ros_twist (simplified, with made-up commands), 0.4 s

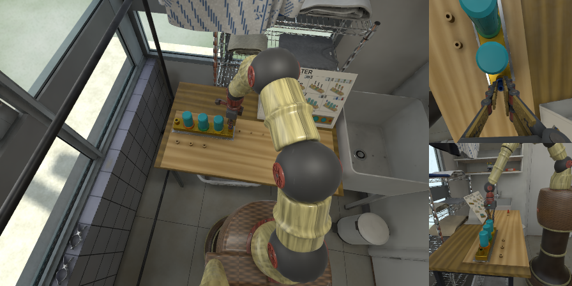R 632 134 108, 1 1 -100, 96 -27 1, 12. Base. Camera 45 197 1070, 44 2 -90, 5 -100 0

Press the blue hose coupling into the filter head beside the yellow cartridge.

twist: {linear: {x: -0.001, y: 0.000, z: 0.001}, angular: {x: 0.00, y: 0.00, z: 0.00}}
gripper: {position: 0.023}
cmd_vel: {linear: {x: 0.000, y: 0.000}, angular: {z: 0.000}}
